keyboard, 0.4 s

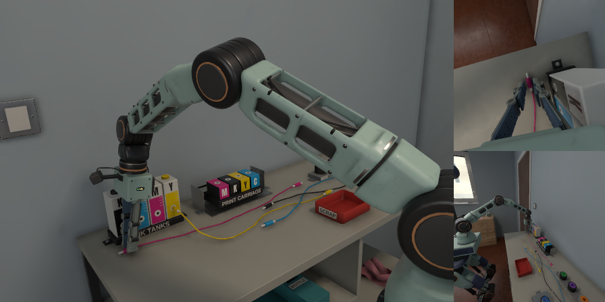R -268 467 790, -16 98 -7, -58 -3 81, 20. Base. Camera 496, -2 30 95, 100 6 0

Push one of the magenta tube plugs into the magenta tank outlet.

> f5
